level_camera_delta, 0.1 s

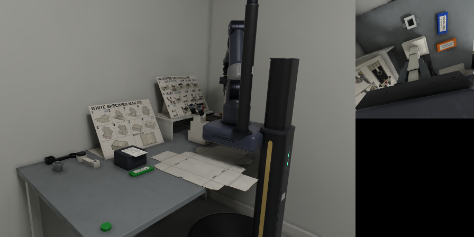R 354 218 1742, 1 100 1, 72 0 -69, 24. Base. Camera 1265, 0 22 97, 100 -2 0

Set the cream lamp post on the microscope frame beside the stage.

R500516501500500500495 B500500500
